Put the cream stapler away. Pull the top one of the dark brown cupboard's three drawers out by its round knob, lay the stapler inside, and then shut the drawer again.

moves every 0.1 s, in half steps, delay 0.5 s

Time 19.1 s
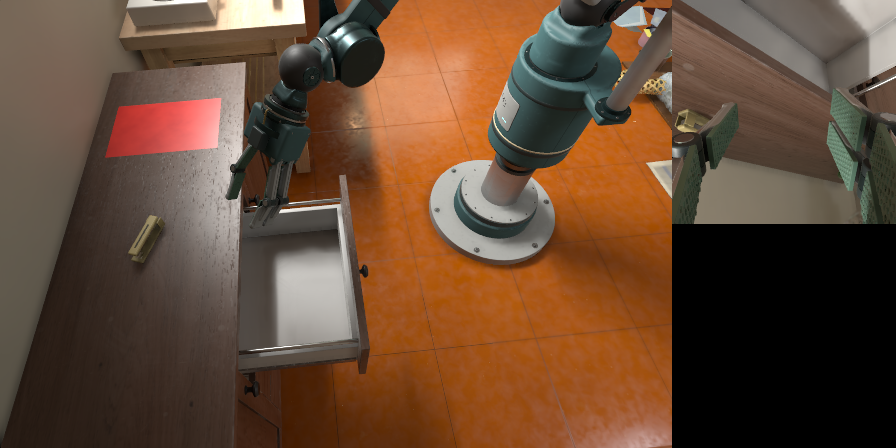C558 R443678375459579454575500434090e586532474

R398492516496474501500
R403494514497476503500
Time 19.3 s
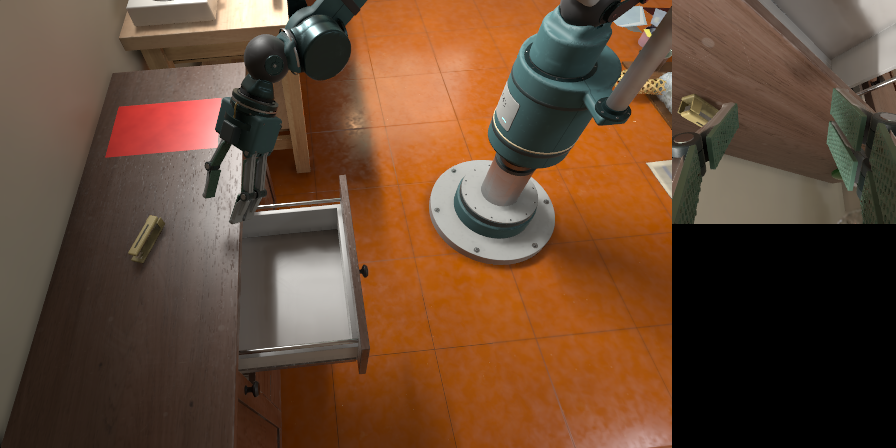C558 R428676377466579449583500444090e577538475

R420494513497480503500
R440498510497486503500
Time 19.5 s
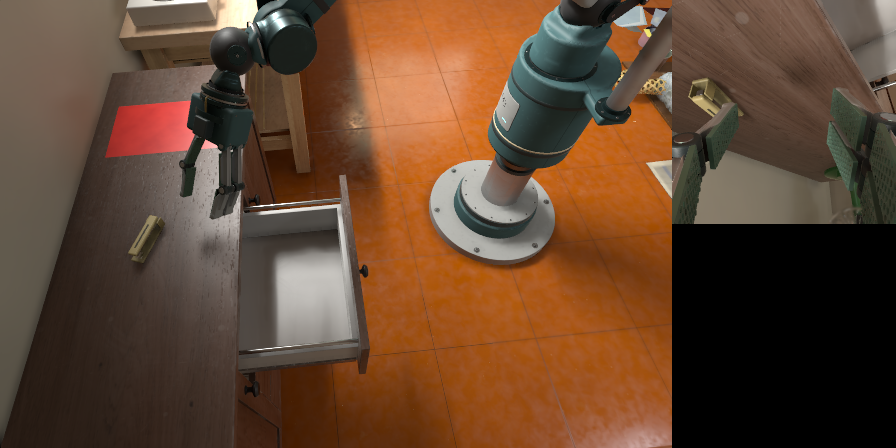C558 R416675379472579446589499454090e569545475

R468500505
hold
